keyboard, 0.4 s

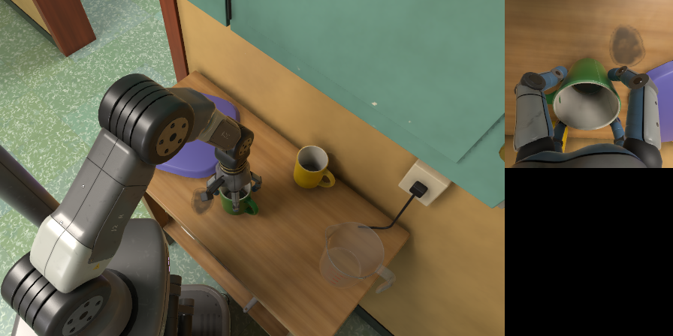R -27 844 416, 0 100 0, -11 0 99, 78, tips 0 -47 123, 42 0 123, 0 44 123, -49 0 123. Camera 918, 2 87 49, 100 -2 0

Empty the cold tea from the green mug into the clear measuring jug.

> a1 x22 thumb 0 30 -9 index -39 0 -17 middle 0 -38 -15 ring 42 0 -13
